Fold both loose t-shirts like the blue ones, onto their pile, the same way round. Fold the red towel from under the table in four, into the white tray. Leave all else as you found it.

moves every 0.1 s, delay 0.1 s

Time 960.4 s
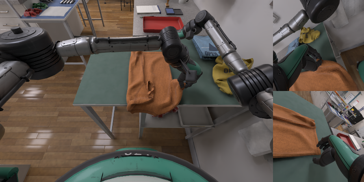C556 R549600390495600503416495554042t515518624i521576625m504576626r487576622l472578609e583559296 L552589321501600500403501477000t516457622i521442625m504445624r487448622l473446609e444540306 E500552

R500509500
R500509499
R500506499
hold
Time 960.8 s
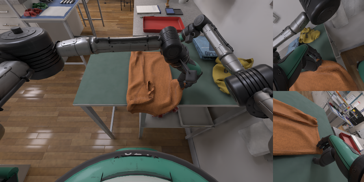C556 R549604390495600503415495553043t515518624i521576625m504576626r487576622l472578609e582560296 L552589321501600500403501477000t516457622i521442625m504445624r487448622l473446609e444540305 E500552

hold
hold
Rt501502500i500499500m500499500r500496500l500496500
Rt501506499i500497499m500498499r500494500l500494500
Rt501512498i500494499m500496499
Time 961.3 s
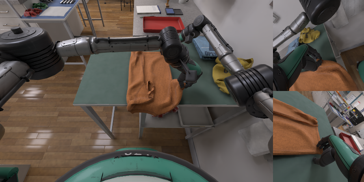C556 R549604390496600503415495553042t515518624i521575625m504576626r487574622l472576609e582559296 L552589321501600500403501477000t516457622i521442625m504445624r487448622l473446609e444540306 E500552

Rt502520496i500490499m500494499
R499503501t502524494i499489498m500494498r500498500l500498500
Rt501515496m500494499r500497500l500497500
Rt499486503i500505501m500501501r500502500l500502500
